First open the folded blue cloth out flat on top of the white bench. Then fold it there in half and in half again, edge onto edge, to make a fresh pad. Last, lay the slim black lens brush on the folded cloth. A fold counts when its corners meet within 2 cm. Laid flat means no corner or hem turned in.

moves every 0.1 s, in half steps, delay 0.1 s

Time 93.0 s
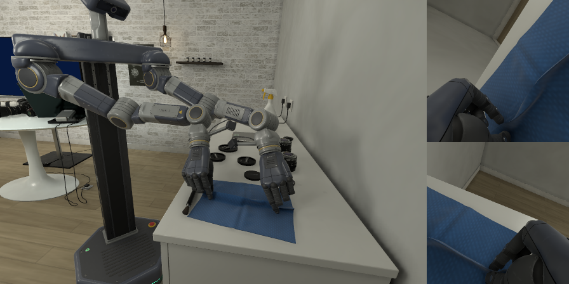C518 R495582380527596494473501404000t515537625i517551626m506545562r490543556l478542551e415537440 L539583370532594493524499597001t515464625i515440626m506456575r490460566l479461559e492532464

Li501507499
Lt500495500i501507499
Lt500494500i501506499
Lt500493499i501507498
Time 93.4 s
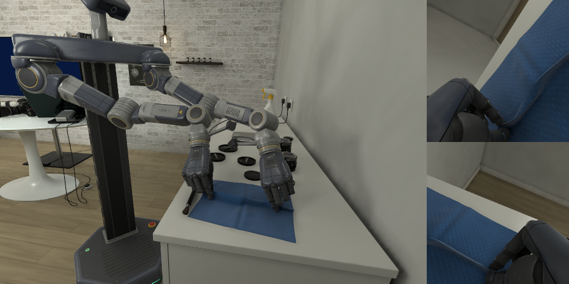C518 R495582380527596494473501404000t515537625i517551626m506545562r490543556l478542551e415537440 L539583370532594493524499597000t515461625i516445626m506456575r490460566l479461559e492532464

Lt500494498
Lt501486494i503516494m500500498r500500498l500500499
Lt502478490i504524490m500500497r500500497l501500497
Lt502475489i505527488m500500497
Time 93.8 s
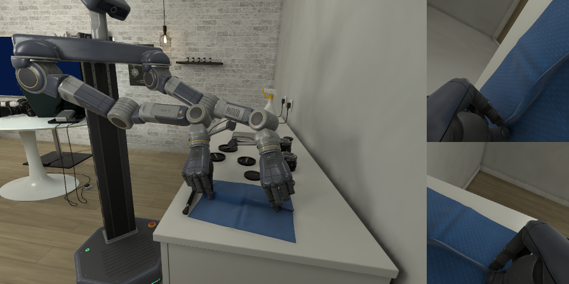C518 R495582380527596494473501404000t515537625i517551626m506545562r490543556l478542551e415537440 L539583370532594493524499597000t515460625i516445626m506456574r490460566l478461559e492532464

Lm500500497r500500497l501499497
Lm500500497r500500497l501499498
Lm500500497l500500498
Li505526489m500500497r500500497l500500498
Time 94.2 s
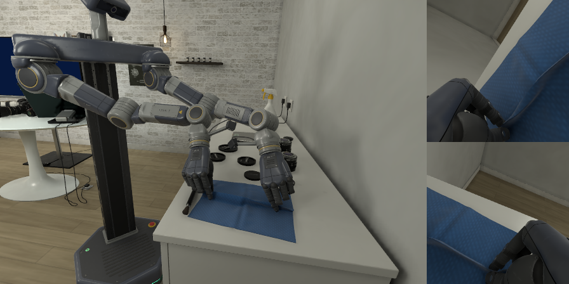C518 R495582380527596494473501404000t515537625i517551626m506545562r490543556l478542551e415537440 L540583370532594493524499597000t515460625i516446626m506456570r490460562l479460556e492532464

Lm500500497l500500498
Lm500500497r500500497l500499498
Lm500500497l500499498
Lm500500497r499499498
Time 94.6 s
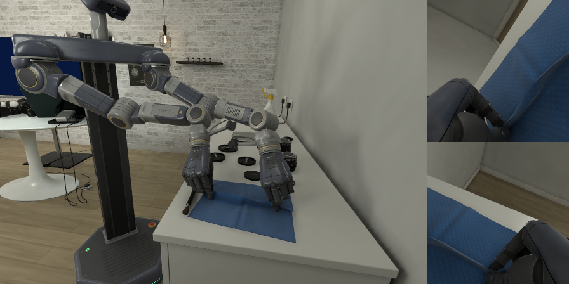C518 R495582380527596494473501404000t515537625i517551626m506545562r490543556l478542551e415537440 L540583370532594493524499597000t515461625i516447626m506456566r491460559l479460553e492532464

Ll500499499
Lm500499498l500499499
Lr500499499
hold
Lr500498499
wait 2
R497498504t501512496i502491497m500500501
